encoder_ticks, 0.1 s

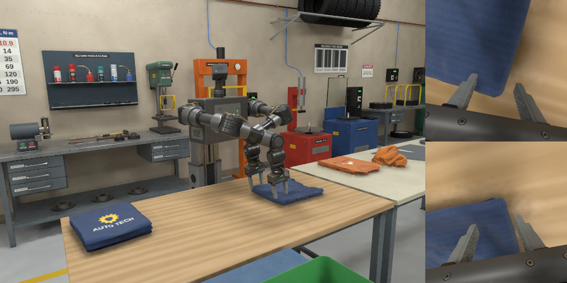R joints 87 6 -113 76 -58 4 -8, 566 -41 57, 3 15 -99, -18 -97 -15, 60. L joints 90 -14 -116 99 -73 -3 12, 379 -16 57, 3 15 -99, -18 -97 -15, 61. Torso joints 773. Base. Camera 1469 -1215 621, -76 62 -19, 64 77 -3
3044,2116,763,2911,1384,2096,1958,60,3068,1893,727,3176,1221,2019,2185,61,773,0,0,2048

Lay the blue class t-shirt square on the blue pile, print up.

3041,2115,762,2907,1386,2096,1956,60,3065,1893,724,3173,1223,2017,2182,61,773,0,0,2048
